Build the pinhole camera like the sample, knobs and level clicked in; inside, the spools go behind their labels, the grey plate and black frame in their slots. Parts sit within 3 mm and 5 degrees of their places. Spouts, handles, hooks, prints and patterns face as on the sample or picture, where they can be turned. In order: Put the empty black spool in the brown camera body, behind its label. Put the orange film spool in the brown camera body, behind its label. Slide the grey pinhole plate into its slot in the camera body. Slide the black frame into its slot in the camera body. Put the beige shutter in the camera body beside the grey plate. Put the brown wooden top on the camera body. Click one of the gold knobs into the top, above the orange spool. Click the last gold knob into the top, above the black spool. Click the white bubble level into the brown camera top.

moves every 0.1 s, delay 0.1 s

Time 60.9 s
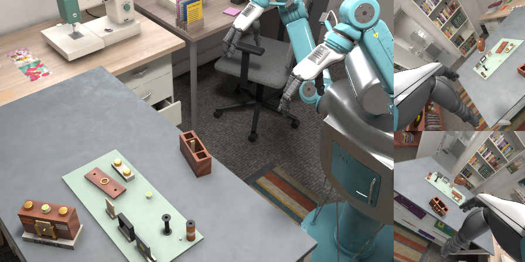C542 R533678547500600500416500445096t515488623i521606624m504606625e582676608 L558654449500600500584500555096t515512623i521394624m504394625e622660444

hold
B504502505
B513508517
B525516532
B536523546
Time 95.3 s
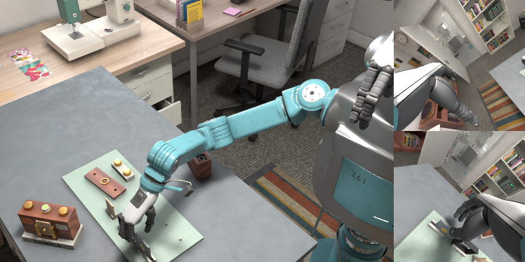C542 R460738416500600500425500434025t515527624i524567625m507567625e511718491 L569610388492599492566511574096t515512623i521394624m504394625e630624410

hold
hold
R500506501t500501500i500497500m500498500
R500512501t500504500i500495500m500495500
R500515501i500495500
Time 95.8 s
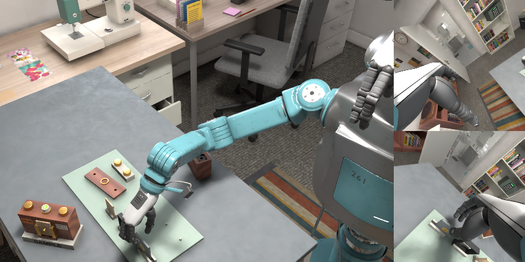C542 R460740417500600500425500434022t515528624i524565625m507566625e511719491 L569610388492599492566511574096t515512623i521394624m504394625e630624410

R500514500i500495500m500495500
R501509500t500503500i500495500m500495500
Rt500503500i500495500m500495500
R500500500i500495500m500495500
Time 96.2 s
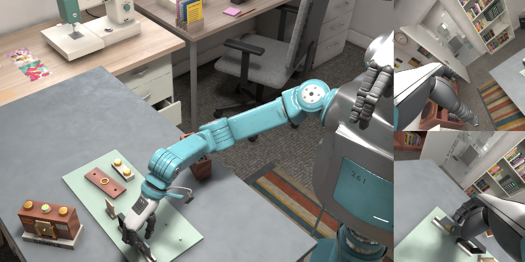C542 R460744417500600500425500434012t515532624i524559626m507559625e512720492 L569610388492599492566511574096t515512623i521394624m504394625e630624410

Rt500503500i500495500m500495500
Rt500503500i500494500m500495500
Rt500503500i500494500m500495500
Rt500504500m500495500
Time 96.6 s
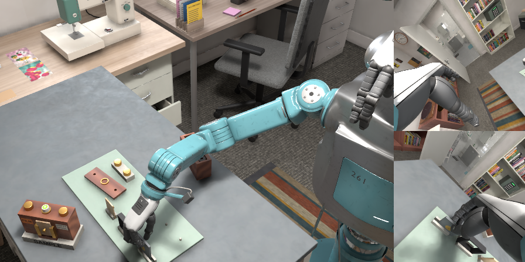C542 R460744417500600500425500434004t515534624i524553626m507554625e512720492 L569610388492599492566511574096t515512623i521394624m504394625e630624410

Rt500503499i499498498m499499499
Rt501510497i498496498m499497498
Rt501515494i498494496m499495496
Rt501515495i498493497
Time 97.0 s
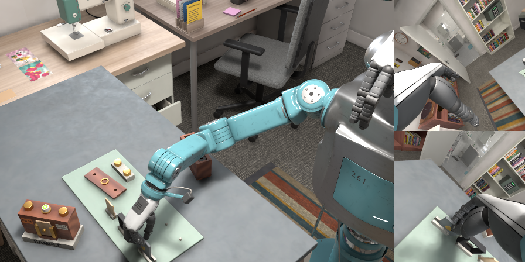C542 R460744417500600500425500434002t515536624i524553626m506553625e512720492 L569610388492599492566511574096t515512623i521394624m504394625e630624410

Rt501515495i498491497m499493497
hold
hold
hold
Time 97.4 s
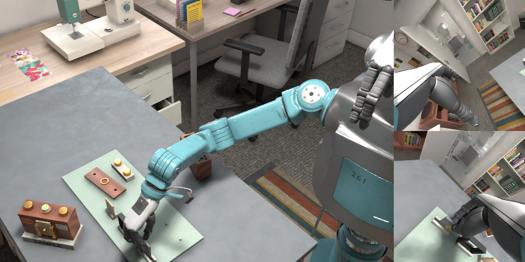C542 R460744417500600500425500434001t515536624i524552626m506552625e512720492 L569610388492599492566511574096t515512623i521394624m504394625e630624410

R500500499
hold
hold
hold
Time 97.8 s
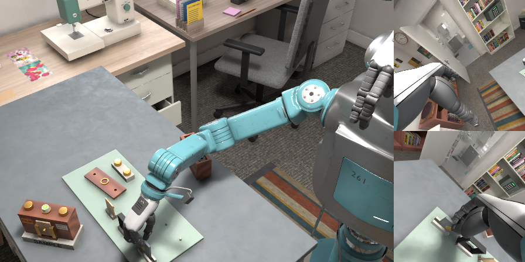C542 R460744416500600500425500434001t515536624i524552626m506552625e512720492 L569610388492599492566511574096t515512623i521394624m504394625e630624410

R500491500
R501482502500501501500
R506476514500502501500
R512475528500503500500
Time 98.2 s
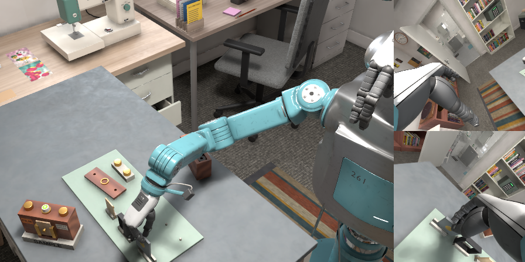C542 R461738419499600499424499435001t515536624i524552626m506552625e511719494 L569610388492599492566511574096t515512623i521394624m504394625e630624410

R518480540499504500500
R521487547499505500500e505493552
R522492551500505500500
R522493551500505500500
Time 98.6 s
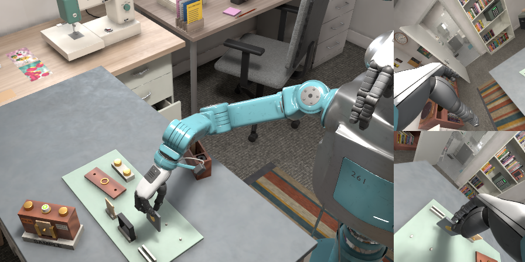C542 R469732437498600498420497440001t515536624i524552626m506552625e513716514 L569610388493599492566511574096t515512623i521394624m504394625e630624411

R521494547500505500500
R520494542500505499500e517485545
R520493540500504499500e521502533
R520494542500504500500e524516526
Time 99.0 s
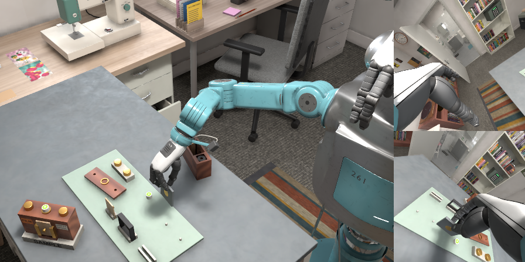C542 R477728456497600498416496446001t515536624i524552626m506552625e520711533 L569610388493599492566511574096t515512623i521394624m504394625e630624411

R520494545500504500500e527525520 Le500500496
R520493548500505500500
R521493550500506500500
R522494552501506500500e532524514
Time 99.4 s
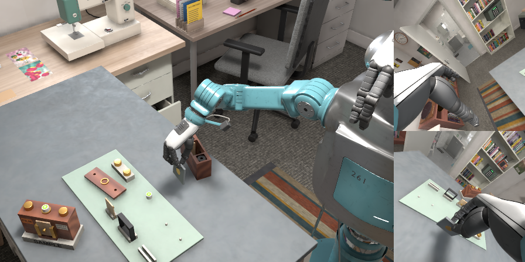C542 R485725475496600497413495452001t515536624i524552626m506552625e532724540 L569610388493599492566511574096t515512623i521394624m504394625e630624410

R523494552501505500500e535511522
R523495552501505500500e539504527 Le500500501
R522497549500505500500e541501526
R519502542500505499500e541500522 Le500500501
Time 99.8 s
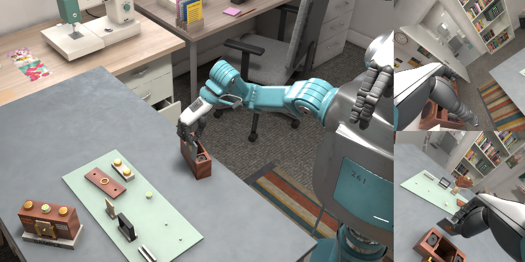C542 R495723496495600497409494458001t515536624i524552626m506552625e548727550 L569610388493599492566511574096t515512623i521394624m504394625e630624411

R514505532e536498518
R508506518501502500500e525497512
R503506507e514497507
R500504502
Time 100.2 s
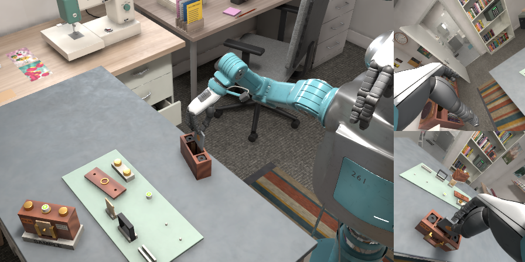C542 R498725505495600498408494461001t515536624i524552626m506552625e560727555 L569610388493599492566511574096t515512623i521394624m504394625e630624410

hold
hold
R499500499501500497500i497491496m500494497
R498500499502501494500
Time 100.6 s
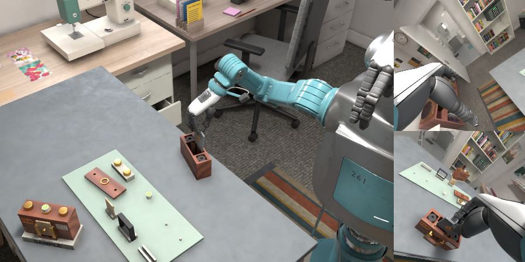C542 R498726505496600498408496461001t515536624i524552626m506552625e559726556 L569610388493599492566511574096t515512623i521394624m504394625e630624410

R497500499503501493500e487484505
R498501499503501493500
R499504499e497488505
R499507500e504493505
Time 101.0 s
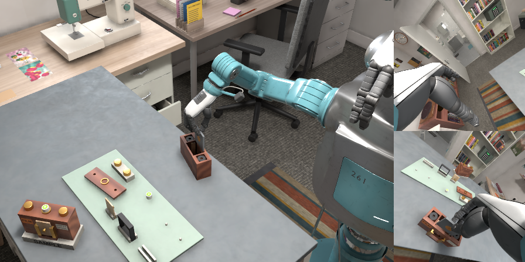C542 R498726505505600502408505462001t515536624i523551625m506552625e555721557 L569610388493599492566511574096t515512623i521394624m504394625e630624411

R500509501e507498504 Le500500497
R500511500
R500513499
R500515500
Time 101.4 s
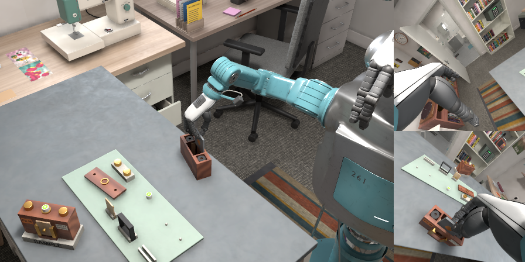C542 R498731505505600502408505462001t515536624i523551625m506552625e558721558 L569610388493599492566511574096t515512623i521394624m504394625e630624410

R501516501
R500516500
R500515500
R500512500
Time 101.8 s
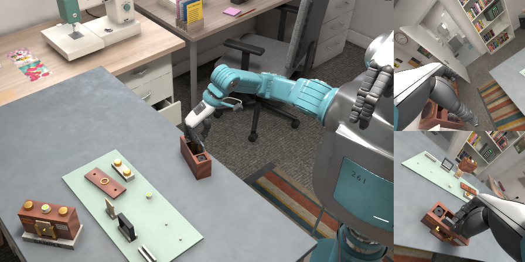C542 R498738505505600502408506462001t515536624i523551625m506552625e562723558 L569610388493599492566511574096t515512623i521394624m504394625e630624410

R500507500
hold
hold
hold
R500500500t501508498i499496499m500497499
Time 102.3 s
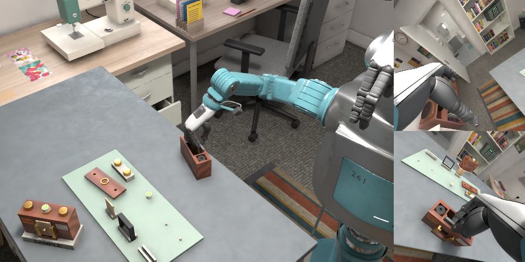C542 R498740505505600502408505462001t515536624i523551625m506552625e563724558 L569610388493599492566511574096t515512623i521394624m504394625e630624411

R500501500t499500500i500499500m500499500
Rt500499500i500501500m500501500
Rt500499500i500502500m500502500
R500499500t500498499m500503499
